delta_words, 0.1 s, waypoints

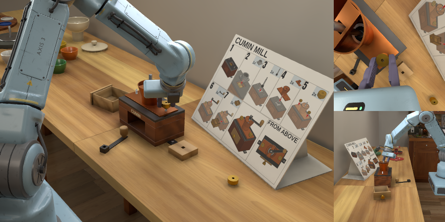R 15 551 1133, -4 87 49, 100 -1 9, 26. Base. Camera 672, 0 45 89, 100 -1 0

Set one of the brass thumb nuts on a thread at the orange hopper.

R down 5 open 10
